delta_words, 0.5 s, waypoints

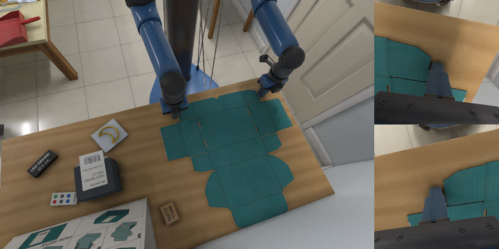R -14 687 301, 0 100 0, 96 0 28, 0. L 368 687 414, 0 100 0, 96 0 29, 0. Base. Camera 699, 5 93 35, 100 -6 0

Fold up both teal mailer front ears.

R right 11 up 1 away 3 open 1 L left 11 up 2 near 3 B500500500
